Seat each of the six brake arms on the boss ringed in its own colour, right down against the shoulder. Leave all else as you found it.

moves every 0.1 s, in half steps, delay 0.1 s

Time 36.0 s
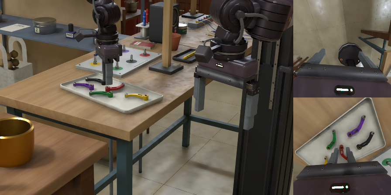C522 R473630612500600500466500594026e477502661 L542595471500600500429500570110e597550536

hold
R501510496
R500522494
R501524496
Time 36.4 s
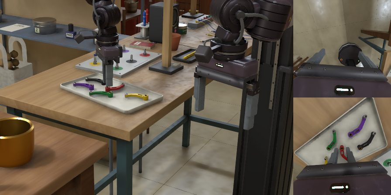C522 R474631611500600500467500594026e477503661 L542595471500600500429500570110e597550536

R502520499
R502514501
R502508501
hold
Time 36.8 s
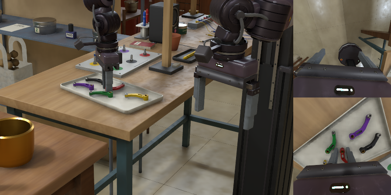C522 R473636611500600500467500594026e477507659 L542595471500600500429500570110e597550536

hold
R502498501500500500474
hold
hold
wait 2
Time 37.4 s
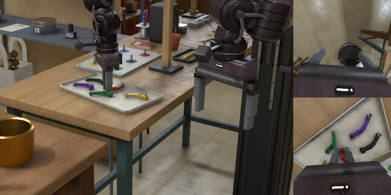C522 R473636611500600500467500594016e477507659 L542595471500600500429500570110e597550536

hold
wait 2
R502480499
R501462502
R497454522
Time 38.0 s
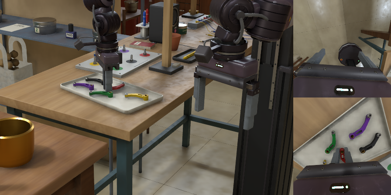C522 R473635611500600500467500594015e477506659 L542595471500600500429500570110e597550536

R494454546
R490460572500502500500
R488470593
R492478602500502500500
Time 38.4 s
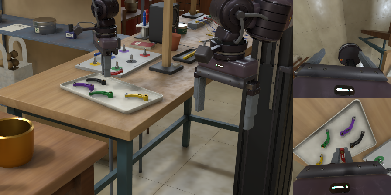C522 R471625621500600500467500594015e477495666 L542595471500600500429500570110e597550536

R496482601
R503484601499502502500
R510488603
R518490604500502500500
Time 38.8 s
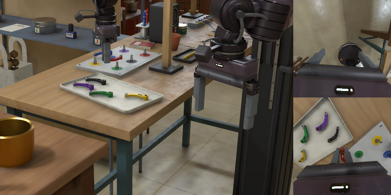C522 R470621643500600500468500595015e480482672 L542595471500600500429500570110e597550536

R523492601
R530494599500502500500
R537496597
R544498595499502502500
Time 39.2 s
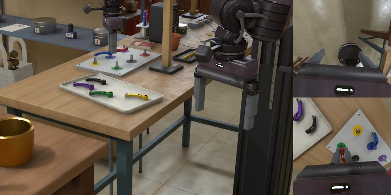C522 R475620666500600500470500595015e481475673 L542595471500600500429500570110e597550536

R551500593
R559500587500502500500
R562502584
R564506578502502501500
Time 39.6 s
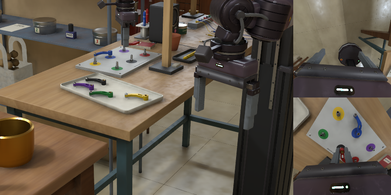C522 R486620686500600499471501596015e481476674 L542595471500600500429500570110e597550536

R563508567
R555510554500502500500
R543510543500502500500
R528512525
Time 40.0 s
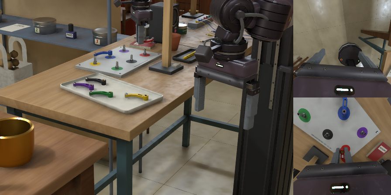C522 R499622701500600500472500596015e483484675 L542595471500600500429500570110e597550536

R515512513
R507508504
hold
R504498499500502500500
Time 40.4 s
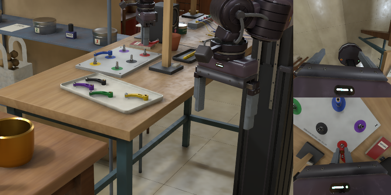C522 R503624705500600500473500596015e484488676 L542595471500600500429500570110e597550536

hold
hold
R502510501
R500520500
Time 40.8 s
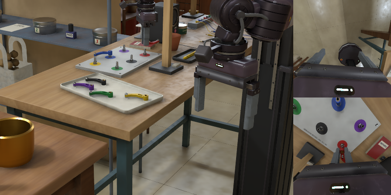C522 R503624705500600500474500596015e484488676 L542595471500600500429500570110e597550536

R500516500
R502508501
hold
hold
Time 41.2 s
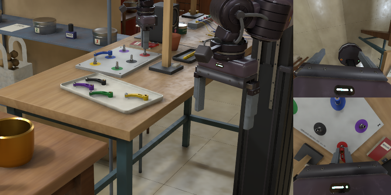C522 R503628705500600500474500596015e485491676 L542595471500600500429500570110e597550536

hold
R504506499
R504512499
R504512499
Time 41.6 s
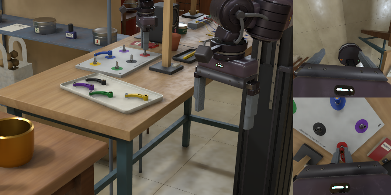C522 R503629705500600500473500596015e486492676 L542595471500600500429500570110e597550536

R504512499
R504510499
R504508499
hold
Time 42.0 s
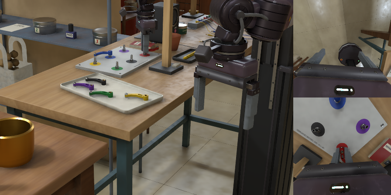C522 R503632705500600500473500596015e486495676 L542595471500600500429500570110e597550536

hold
hold
R502500499500500500511
hold
hold
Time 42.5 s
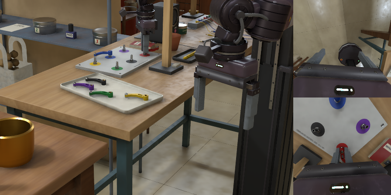C522 R503632705500600500473500596015e486495675 L542595471500600500429500570110e597550536

hold
hold
R502498501
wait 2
R502480501
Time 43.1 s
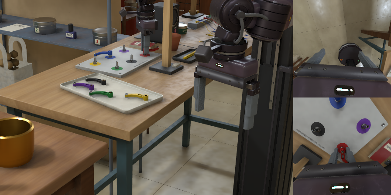C522 R503632705500600500474500596026e487495675 L542595471500600500429500570110e597550536

R499462498
R486458483500504500500
R470464462500510500500
R454472440500514500500
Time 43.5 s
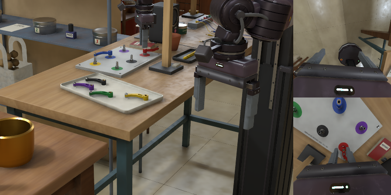C522 R501625702500600500476500597026e484488675 L542595471500600500429500570110e597550536

R446480425500516500500
R443486418500518500500
R447490415500518500500
R452492412500518500500
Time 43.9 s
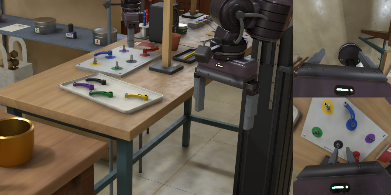C522 R488621686500600501488499599026e481477674 L542595471500600500429500570110e597550536

R458494410498518499500
R462496407499516502500
R467498402500516500500
R472498399500518500500
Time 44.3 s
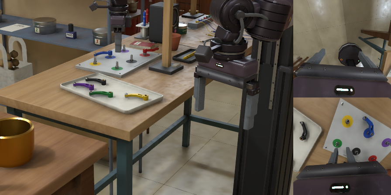C522 R478620665499600500502500600026e481475673 L542595471500600500429500570110e597550536

R478500401500518500500
R484502401500518500500
R489502398500518500500
R496504396500518500500
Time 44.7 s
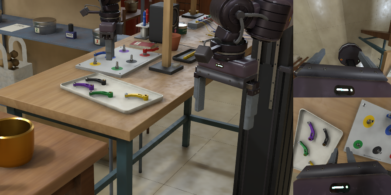C522 R473620643500600500516500599026e480480672 L542595471500600500429500570110e597550536

R502506398500518500500
R506508397499518502500e485556468
R509510400499516502500
R513514404500516500500
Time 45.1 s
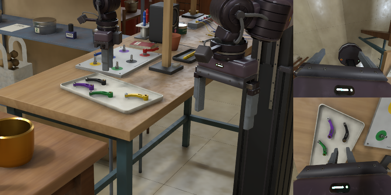C522 R473622620499600500529500596026e478491668 L542595471500600500429500570110e597550536

R519518416501518498500
R519520431500518500500
R516522448499516502500
R511520470500512500500
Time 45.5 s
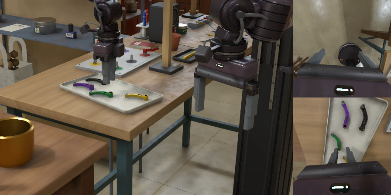C522 R476627602500600500542500591026e476504659 L542595471500600500429500570110e597550536

R505516489500508500500
R502510499
hold
hold
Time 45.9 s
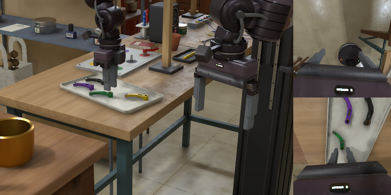C522 R476630600500600500546500589026e476508656 L542595471500600500429500570110e597550536

hold
R502508499
R502520499
R502522501
R502520501
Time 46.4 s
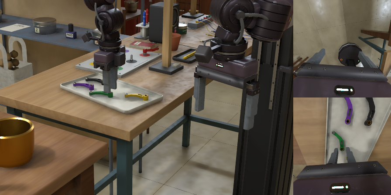C522 R476632600500600500546500589026e476510655 L542595471500600500429500570110e597550536

R502514501
R502508499
R504504499
hold
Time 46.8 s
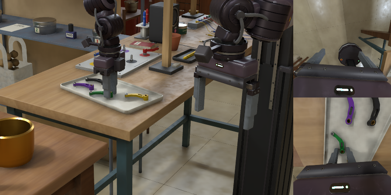C522 R476636600500600500546500589026e477512654 L542595471500600500429500570110e597550536

hold
R502498501500502500474
hold
hold
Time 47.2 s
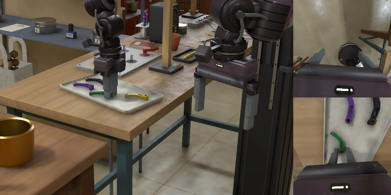C522 R476636600500600500547500588026e477512653 L542595471500600500429500570110e597550536

R502498501
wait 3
R502498501
hold
hold
R502482501
